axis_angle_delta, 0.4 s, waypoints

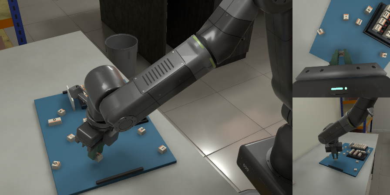R 602 -130 53, 14 -21 -97, -83 -56 0, 15. Base. Camera 697 492 685, -28 -75 -60, -94 35 -1

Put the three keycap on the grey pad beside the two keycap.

position: -9.9 -12.5 2.2; rotation: -0.01 0.00 -1.00 23.8; gripper: 1.2
